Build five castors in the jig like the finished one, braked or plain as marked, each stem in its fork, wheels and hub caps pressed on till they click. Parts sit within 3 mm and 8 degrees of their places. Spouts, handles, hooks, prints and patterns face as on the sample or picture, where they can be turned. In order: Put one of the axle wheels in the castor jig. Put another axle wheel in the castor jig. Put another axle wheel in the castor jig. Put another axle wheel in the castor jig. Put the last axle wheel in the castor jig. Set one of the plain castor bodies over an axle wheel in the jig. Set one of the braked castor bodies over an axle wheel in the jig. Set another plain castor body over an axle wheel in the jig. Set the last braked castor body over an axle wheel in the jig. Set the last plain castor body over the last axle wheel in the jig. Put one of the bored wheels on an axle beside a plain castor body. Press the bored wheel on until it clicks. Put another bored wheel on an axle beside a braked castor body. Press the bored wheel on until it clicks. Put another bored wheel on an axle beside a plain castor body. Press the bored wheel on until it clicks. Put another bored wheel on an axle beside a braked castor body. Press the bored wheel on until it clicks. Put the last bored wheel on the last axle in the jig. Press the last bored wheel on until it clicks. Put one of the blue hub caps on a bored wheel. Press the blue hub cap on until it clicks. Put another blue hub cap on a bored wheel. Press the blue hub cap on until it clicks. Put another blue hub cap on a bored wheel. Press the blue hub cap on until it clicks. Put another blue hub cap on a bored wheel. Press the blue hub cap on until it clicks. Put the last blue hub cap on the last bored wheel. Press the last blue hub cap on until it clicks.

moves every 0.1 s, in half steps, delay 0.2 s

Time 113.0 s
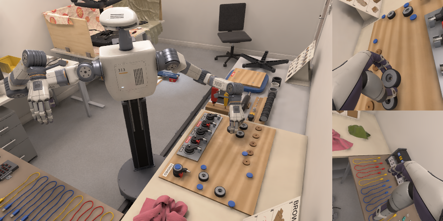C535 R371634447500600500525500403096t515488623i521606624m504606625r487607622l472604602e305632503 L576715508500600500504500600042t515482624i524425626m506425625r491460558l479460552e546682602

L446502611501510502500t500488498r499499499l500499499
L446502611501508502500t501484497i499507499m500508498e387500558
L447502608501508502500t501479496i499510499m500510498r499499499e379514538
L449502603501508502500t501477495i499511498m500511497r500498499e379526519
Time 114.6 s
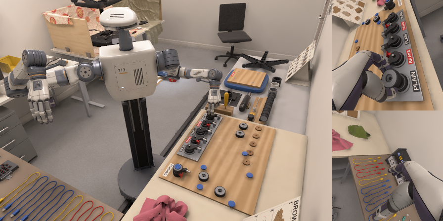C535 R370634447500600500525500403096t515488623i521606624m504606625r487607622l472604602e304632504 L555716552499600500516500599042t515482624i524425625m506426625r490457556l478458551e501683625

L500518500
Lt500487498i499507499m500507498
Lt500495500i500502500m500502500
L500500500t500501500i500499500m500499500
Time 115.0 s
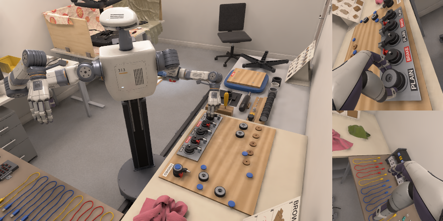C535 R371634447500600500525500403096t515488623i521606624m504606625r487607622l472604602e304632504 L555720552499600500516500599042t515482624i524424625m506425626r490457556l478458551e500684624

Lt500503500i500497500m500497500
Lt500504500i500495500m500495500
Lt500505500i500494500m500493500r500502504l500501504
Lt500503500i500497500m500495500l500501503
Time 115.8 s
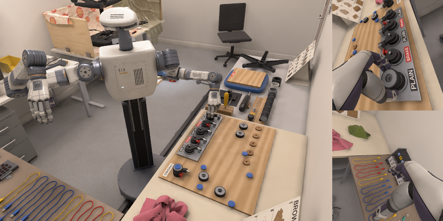C535 R370634447500600500525500403096t515488623i521606624m504606625r487607622l472604602e304632504 L555720552499600500516500599055t515488624i524418626m506418626r490459562l479460556e500684624

L498478501r500500502
L500490500r500500502
L500498500l500500501
Lr500501501
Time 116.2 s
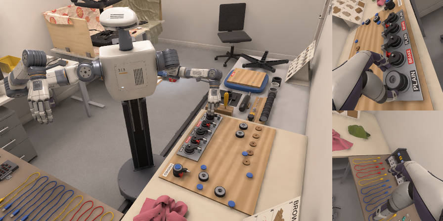C535 R370634447500600500525500403096t515488623i521606624m504606625r487607622l472604602e304632504 L555715552500600500516500599055t515489624i524418626m506418626r490459565l478460558e501683625

Lt500494500i500506500m501506500l501501501
Lt500488500i500512500m501512500
Lt500488500i500512500m500513500
Lt500489500i500511500m500512500
Lt500497500i500506500m500506500
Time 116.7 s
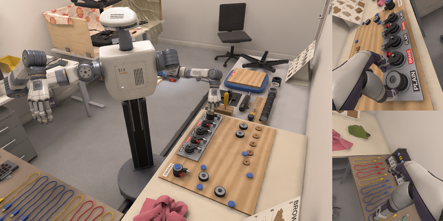C535 R371634447500600500525500403096t515488623i521606624m504606625r487607622l472604602e304632504 L555715552500600500516500599044t515483625i524424626m507424626r490460566l479461559e501682625

Lt500497500i500504500m500503500
Lt500498499i500502499m500502499
Lt501490498i499505499m500505498r500500498l500499499
L500502500t500497499i500502499m500502499r499500500l500499500
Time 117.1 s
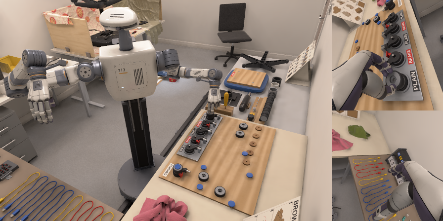C535 R371634447500600500525500403096t515488623i521606624m504606625r487607622l472604602e304632504 L555715552500600500516500599025t515475625i524434626m506434626r490460566l479461559e501682625

L500506500t501493498i500504499m500503499r500500498l500500499
L500512500t500503501i501497501m500497501r500500501l500500501
L501520502
L500526504i500497501l500500501
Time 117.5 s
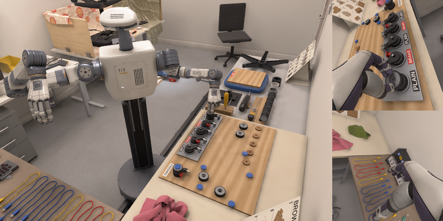C535 R371634447500600500525500403096t515488623i521606624m504606625r487607622l472604602e304632504 L555716552500600500516500599015t515468623i523438624m506438624r490460565l479460559e501683625

L500532506t499503501i500497501
L503536507t499504501i500496501
L505538507t500505502m500498501
Li501495501
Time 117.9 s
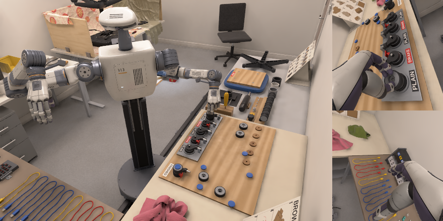C535 R370634447500600500525500403096t515488623i521606624m504606625r487607622l472604602e304632503 L554717552500600499516501599016t515468623i523438625m506437624r490460566l478461560e500683625

Li501496501
Lt500499500i500499500m500501500r500500499l501500499
Lt501495499i500502500m500503499r500500497l501500497
L504532505t501496499r500500498l500500498
L503522503t500500501i500499501m500500501l500500499
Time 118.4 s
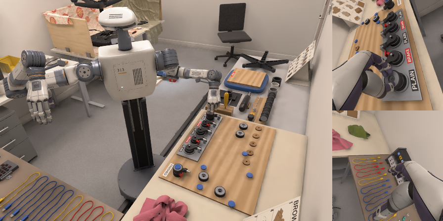C535 R369634447500600500525500403096t515488623i521606624m504606625r487607622l472604602e305633503 L554717552501600500516500599016t515468623i523437624m506436624r490460566l479461559e500683625

L503512501t500505501i500497501m500496501r500500502l500500502
L502504499t500506501i501496501m500495501
L503492497t500519501i501484501m500483501
L505478496499502498500t500529501i501474501m500475501e510506492
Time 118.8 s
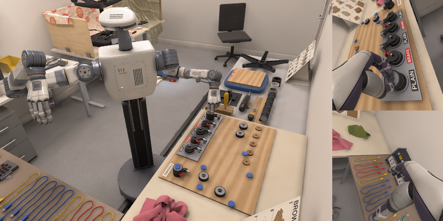C535 R370634447500600500525500403096t515488623i521606624m504606625r487607622l472604602e304632503 L554717552500600500516500599015t515467623i523437624m506437624r490460564l479461558e500683625

L525474486499506498500t500522500i500478500m500480500e530526473
L554482473500508500500t500508500i500493500m500493500e567528462
L582496462500510500500t500499500i500502500m500502500e598518460
L594510455500510500500t500497500
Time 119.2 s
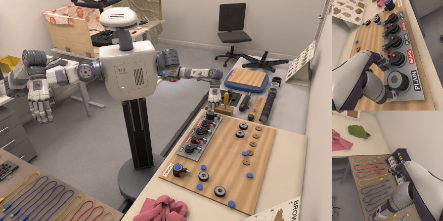C535 R370634447500600500525500403096t515488623i521606624m504606625r487607622l472604602e304632504 L556714551500600500518500598063t515492624i524414625m506414625r490460566l479461559e502685623

L600518453500510500500t500498500
L598518454500508500500
L596518455499508498500
L598520454499508498500
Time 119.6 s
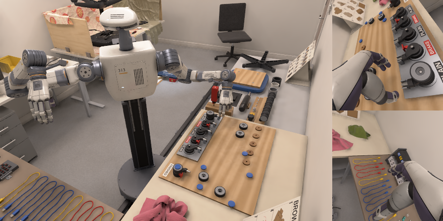C535 R371633447500600500525500403096t515488623i521606624m504606625r487607622l472604602e304632504 L573715543499600500524500597060t515491624i524416625m506416625r490460566l479461559e522687615

L594520455501508497500
L585516459501508497500
L565512469499506498500
L545508478
